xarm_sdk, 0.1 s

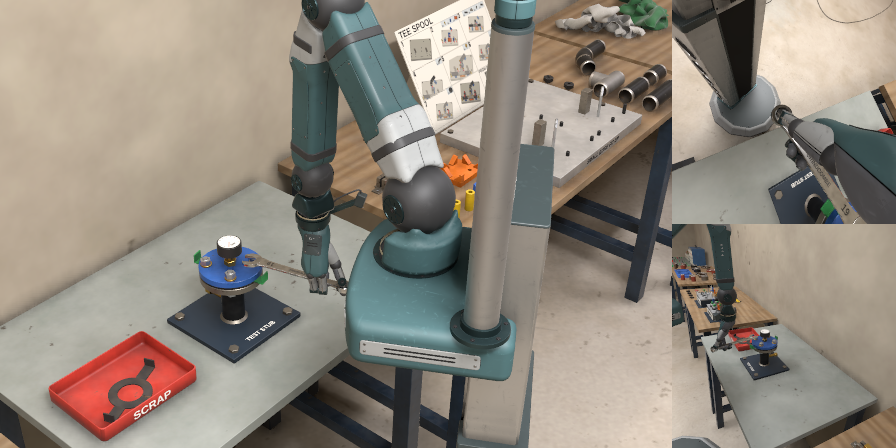R 257 -213 175, -3 -60 -80, 3 80 -60, 0, tips 67 94 80, 23 61 92, 5 54 89. Base. Camera -81 1335 1333, 17 -82 -55, -98 -20 0
arm.set_servo_cartesian([257.3, -213.2, 175.0, -143.0, -0.1, 177.6])
arm.set_gripper_position(0)
arm.move_thumb(66.8, 93.8, 80.2)
arm.move_index(22.7, 61.0, 92.1)
arm.move_middle(5.0, 54.3, 88.6)
base.move(0.0, 0.0, 0.0)

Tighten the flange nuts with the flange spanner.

arm.set_servo_cartesian([266.7, -221.8, 165.9, -143.0, -0.1, 186.1])
arm.move_thumb(63.7, 95.9, 80.0)
arm.move_index(22.7, 60.5, 91.6)
arm.move_middle(4.9, 53.6, 87.4)
